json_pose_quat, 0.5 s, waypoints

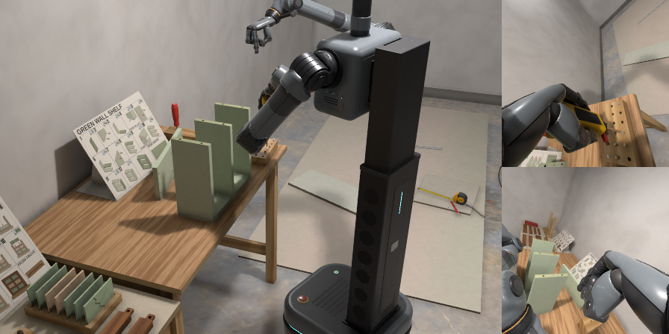R 502 9 463, -11 33 -94, 36 89 27, 0, tips 24 44 81, 24 48 124, 6 44 75, -13 41 67. L 459 -15 203, 15 19 -97, -81 59 -1, 35, tips 18 -21 123, 26 -72 124, 6 -73 124, -14 -67 121. Base. Camera -917 1517 1092, 61 -63 -48, -72 -69 -1
{"right": {"position": [0.502, 0.009, 0.463], "rotation": [0.087, -0.172, -0.969, -0.157], "gripper": 0.000, "thumb": [0.024, 0.044, 0.081], "index": [0.024, 0.048, 0.124], "middle": [0.006, 0.044, 0.075], "ring": [-0.013, 0.041, 0.067]}, "left": {"position": [0.459, -0.015, 0.203], "rotation": [0.110, -0.450, 0.885, 0.050], "gripper": 0.035, "thumb": [0.018, -0.021, 0.123], "index": [0.026, -0.072, 0.124], "middle": [0.006, -0.073, 0.124], "ring": [-0.014, -0.067, 0.121]}, "base": [0.000, 0.000, 0.000]}

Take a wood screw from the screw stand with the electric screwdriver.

{"right": {"position": [0.501, 0.009, 0.464], "rotation": [0.086, -0.174, -0.968, -0.159], "thumb": [0.023, 0.044, 0.081], "index": [0.023, 0.048, 0.124], "middle": [0.006, 0.043, 0.076], "ring": [-0.013, 0.040, 0.067]}, "left": {"position": [0.458, -0.015, 0.237], "rotation": [0.111, -0.450, 0.885, 0.050], "gripper": 0.020, "thumb": [0.025, -0.076, 0.093], "index": [0.023, -0.037, 0.110], "middle": [0.006, -0.052, 0.117], "ring": [-0.014, -0.059, 0.118]}}
